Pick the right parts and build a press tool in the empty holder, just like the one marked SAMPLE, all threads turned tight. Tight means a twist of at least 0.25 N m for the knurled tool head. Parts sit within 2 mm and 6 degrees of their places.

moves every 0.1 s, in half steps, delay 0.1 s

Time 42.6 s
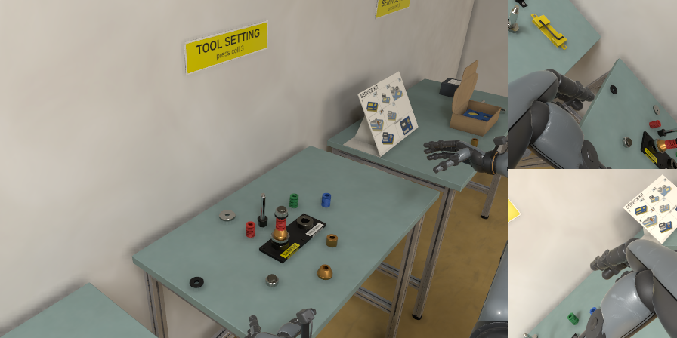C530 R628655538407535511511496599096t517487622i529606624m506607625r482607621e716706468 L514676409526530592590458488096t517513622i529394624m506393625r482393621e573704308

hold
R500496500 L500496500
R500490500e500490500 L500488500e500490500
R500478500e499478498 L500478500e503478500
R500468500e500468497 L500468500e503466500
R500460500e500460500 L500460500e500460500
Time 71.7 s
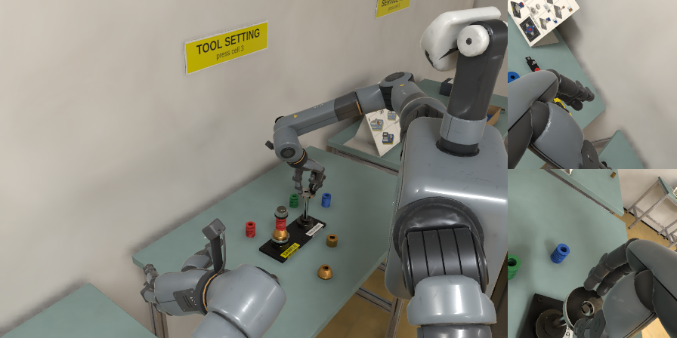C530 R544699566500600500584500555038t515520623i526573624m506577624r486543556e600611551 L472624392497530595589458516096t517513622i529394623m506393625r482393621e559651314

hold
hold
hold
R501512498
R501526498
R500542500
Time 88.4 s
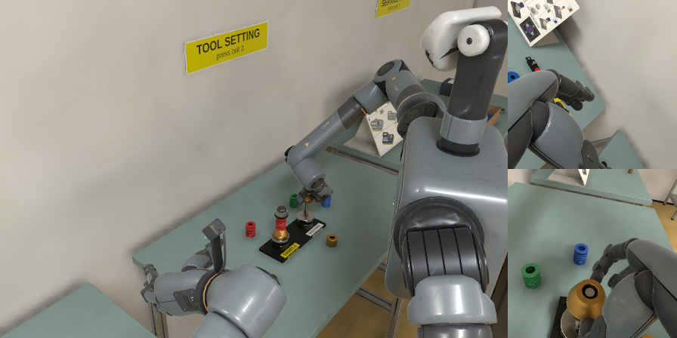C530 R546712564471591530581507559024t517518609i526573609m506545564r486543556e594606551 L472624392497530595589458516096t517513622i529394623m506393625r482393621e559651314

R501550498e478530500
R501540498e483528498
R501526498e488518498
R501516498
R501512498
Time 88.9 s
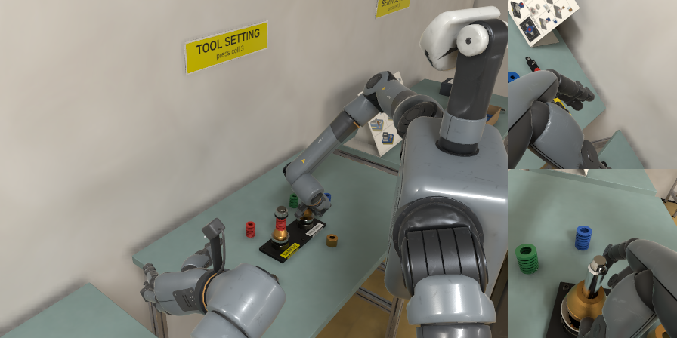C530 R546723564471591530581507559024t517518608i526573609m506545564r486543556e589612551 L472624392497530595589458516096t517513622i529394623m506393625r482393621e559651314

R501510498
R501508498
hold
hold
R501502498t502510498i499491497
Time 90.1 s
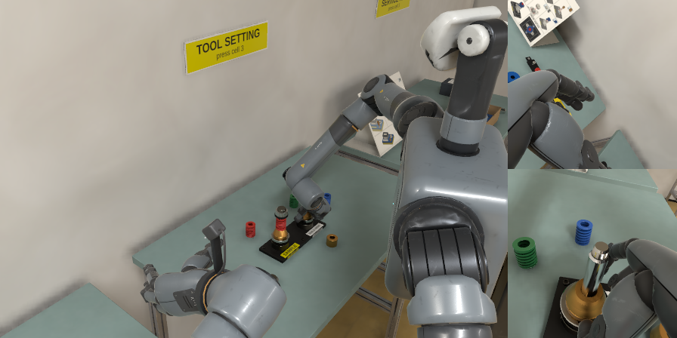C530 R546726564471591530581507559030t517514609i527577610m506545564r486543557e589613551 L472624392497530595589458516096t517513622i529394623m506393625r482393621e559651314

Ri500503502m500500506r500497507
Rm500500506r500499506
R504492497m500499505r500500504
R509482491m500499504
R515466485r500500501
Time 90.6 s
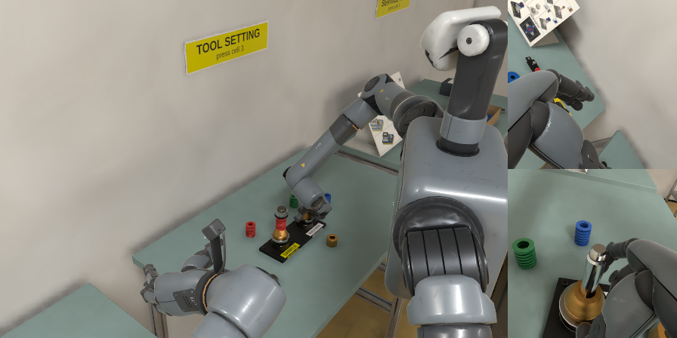C530 R547724563471591530581507559033t517512610i527580612m506544573r487540566e590612551 L472624392497530595589458516096t517513622i529394623m506393625r482393621e559651314

R520448479m500500501r500500501
R517434480499498497500m500500501
R501424489497492494500
R480416496493490492500
R461410497492488489500
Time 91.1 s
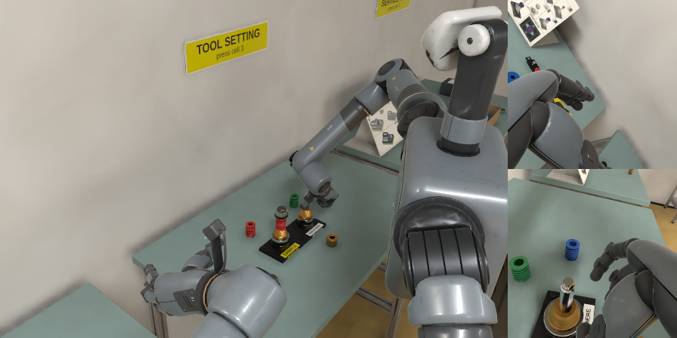C530 R548706559472592526578506562033t517512610i527580612m506544575r487540567e598600551 L472624392497530595589458516096t517513622i529394623m506393625r482393621e559651314

R440418493493486487500
R420434490493486487500
R405458488492486489500
R396484488492486489500
R398514487494486490500e410536496
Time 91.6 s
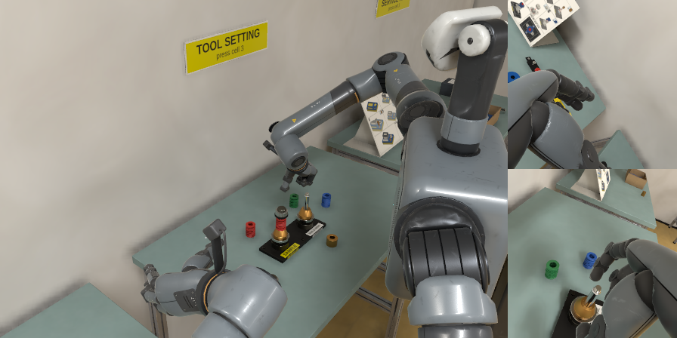C530 R527691556480597516569502572033t517512610i527580612m506544575r487540567e589599551 L472624392497530595589458516096t517513622i529394623m506393625r482393621e559651314

R405540488494486490500
R418560489494486490500
R435580491494486490500
R454588494494488490500
R472584497495488493500
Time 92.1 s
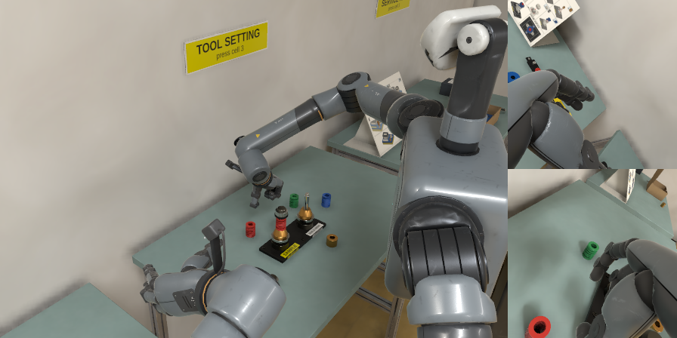C530 R506708552490599508560499580033t517512610i527580612m506544575r487540567e567613546 L472624392497530595589458516096t517513622i529394623m506393625r482393621e560651314

R487570500497490494500
R495554502497492496500
R500536500498494499500
R502520501
R500510500500498500500
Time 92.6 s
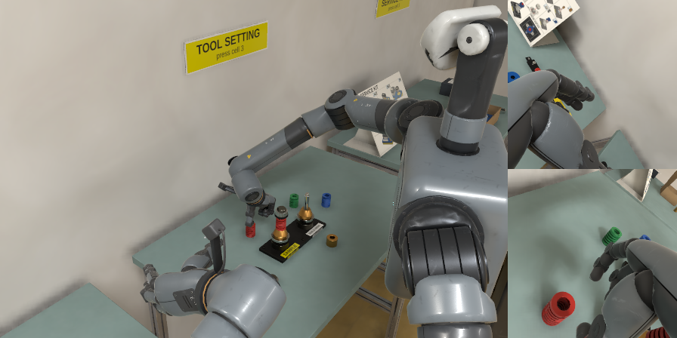C530 R504721552493600505555499584033t517512610i527580612m506544575r487540567e562621542 L472624392497530595589458516096t517513622i529394623m506393625r482393621e560651314

R500504500
hold
hold
hold
R487520507t500501500i500498500
R475540514t500504499i499496499m500500499r500500499
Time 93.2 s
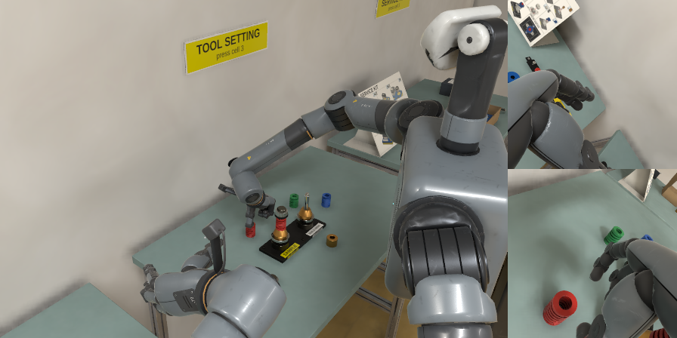C530 R503723553493600505554499584033t517512610i527580612m506544575r487540567e561623541 L472624392497530595589458516096t517513622i529394623m506393625r482393621e560651314

R477542510t500501500i500499500m500501500r500500501
R488534505t500504499i500497499m500500499r500500499
R496524503t501506499i500495498m500500497r500500497
R502516501t501507499i500494498r500500497
R503512499t500498498i500502498m500500501r500500501
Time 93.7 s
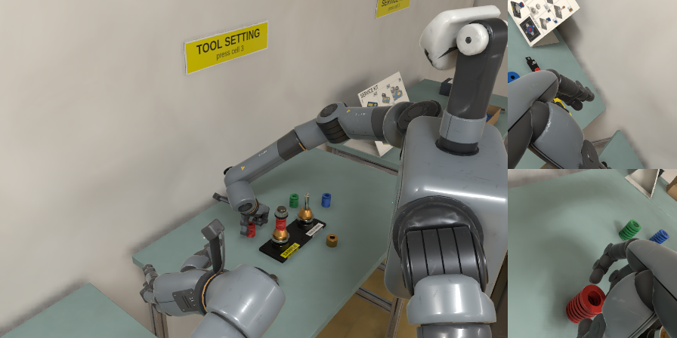C530 R500732555493600505554499584023t518519609i526574610m506544572r487540564e557629537 L472624392497530595589458516096t517513622i529394623m506393625r482393621e560651314

R500508500
R499504502
Rm500500502
Rt500499500
R500500500
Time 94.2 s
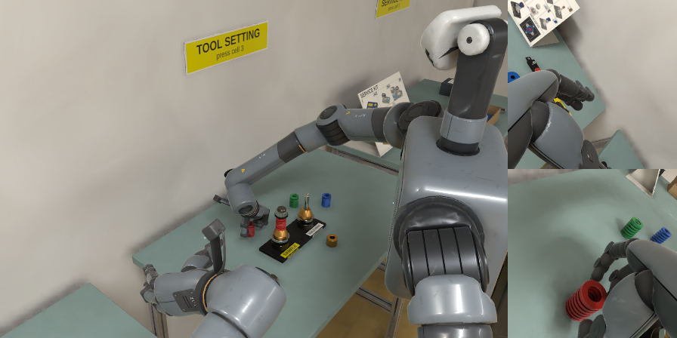C530 R500733555493600505554499584029t517515608i527578609m506544575r487540566e557629536 L472624392497530595589458516096t517513622i529394623m506393625r482393621e560651314

Rt500503500i500497500
Rt500505500i500495500
hold
Rt500504500i500495500
Rt500503500i500495500
Ri500495500
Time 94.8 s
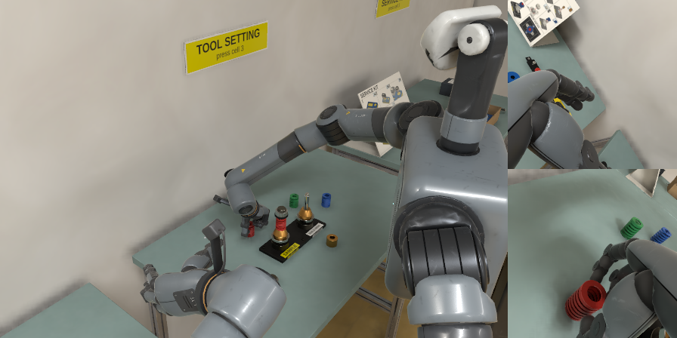C530 R500733555493600505554499584020t517521608i526571609m506544575r487540566e557629536 L472624392497530595589458516096t517513622i529394623m506393625r482393621e560651314

Rt500502500i500495500
Rt500503500i500495500
Rt500503500i500501500
Rt500501499i500498499
Rt501507497i500492496m500500497r500500498
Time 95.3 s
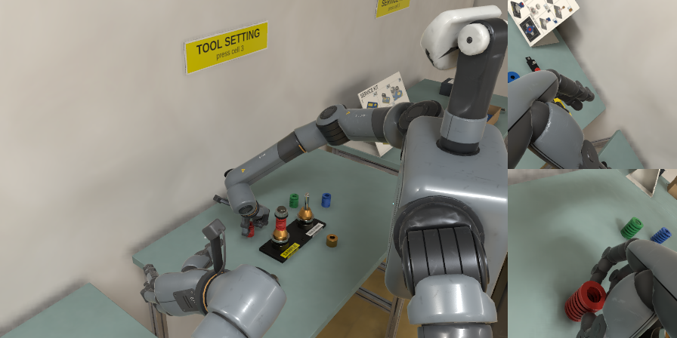C530 R500733555493600505554499584016t517523608i526568609m506544575r487540566e557629536 L472624392497530595589458516096t517513622i529394623m506393625r482393621e560651314

Rt501513495i499485493r500500497
Rt502515495i499485493m500500497
Rt502516495i499484493m500500497r500500497
Rm500500497r500500497
Rt503516494m500500497
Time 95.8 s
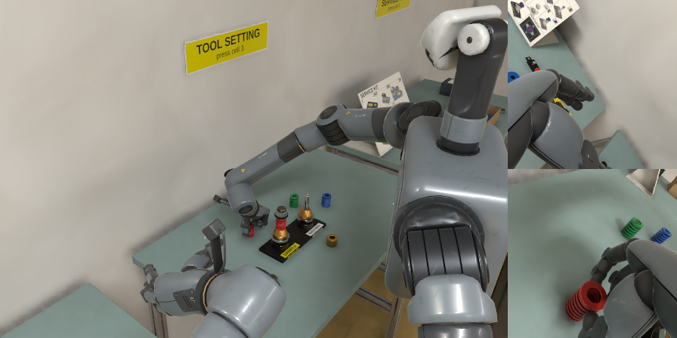C530 R499733555493600505554499584014t516525608i526565609m506544570r487540562e557629536 L472624392497530595589458516096t517513622i529394623m506393625r482393621e560651314

Ri499484492m500500497r500500497
hold
Rm500500497r500501497
R500500500500502500500
R500490500500504500500m500500497r500501498
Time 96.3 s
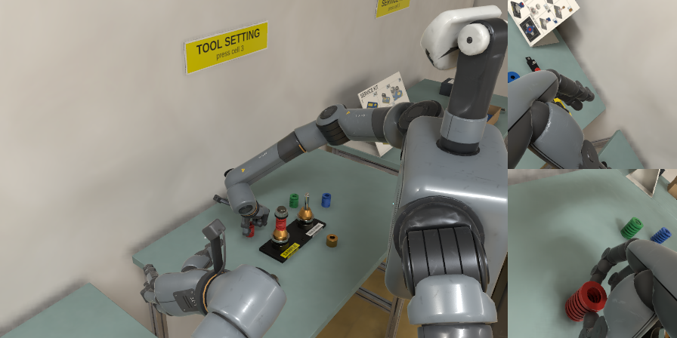C530 R499733555493600505555499584013t515525608i526566609m506544566r487541558e557629536 L472624392497530595589458516096t517513622i529394623m506393625r482393621e560651314

R503476499500508500500
R504456500500514500500
R511438501500520500500t505516493m500501499r500501499
R521420502500526500500
R536408501498532499500
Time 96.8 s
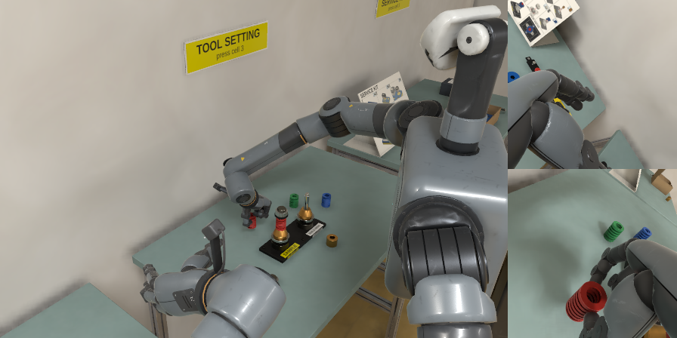C530 R502719555493600507567500574014t516525608i526566609m506545564r486542556e560622541 L472624392497530595589458516096t517513622i529394623m506393625r482393621e560651314

R553408503499534497500
R567416506501534498500
R582430507500534500500
R592444505498536499500
R598456506499536497500
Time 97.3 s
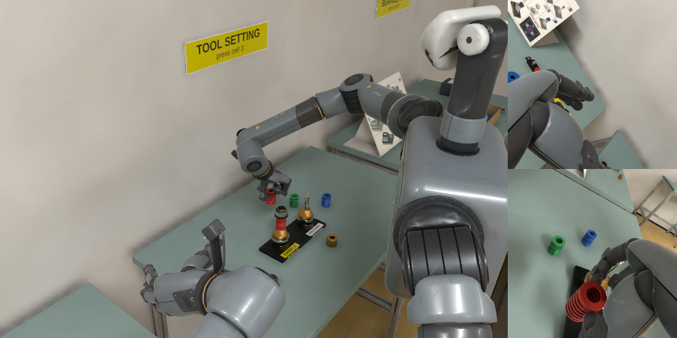C530 R521699556496600508587500549014t516525608i526566609m506545564r486542556e576609549 L472624392497530595589458516096t517513622i529394623m506393625r482393621e560651314

R600468507499534497500
R594480506498530499500
R583490505500528500500
R566498503501522498500
R546502502499514497500
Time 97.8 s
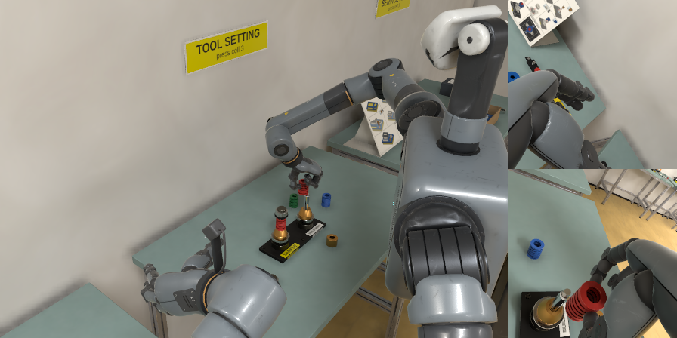C530 R545694558498600509597499525014t516525608i526566609m506545564r486542556e593601551 L472624392497530595589458516096t517513622i529394623m506393625r482393621e560651314

R526502502498508499500
R515502501498506499500
hold
hold
hold
